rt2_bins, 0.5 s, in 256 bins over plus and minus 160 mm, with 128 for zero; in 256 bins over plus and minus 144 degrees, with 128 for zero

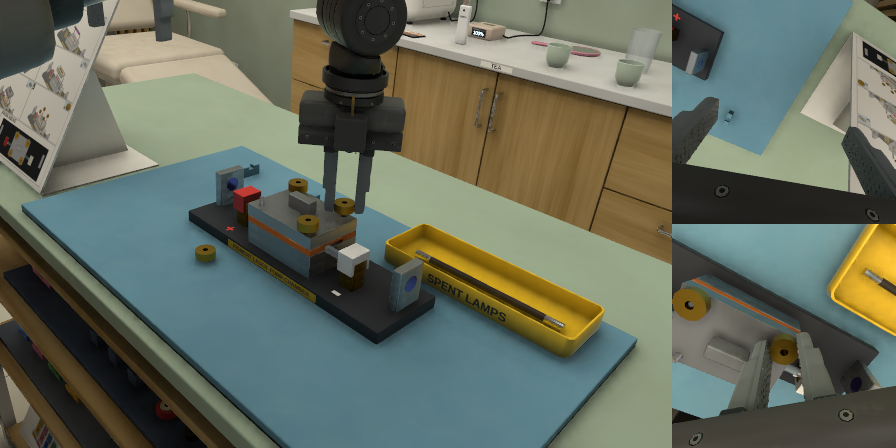R 609 -274 953, 0 0 -100, 45 -89 0, 24. L 626 70 1098, 0 0 -100, 0 100 0, 110. Camera 50 -554 1258, 78 40 -48, 49 -87 7

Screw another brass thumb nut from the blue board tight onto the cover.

0 128 128 128 128 128 71 223 128 128 128 128 128 128 0
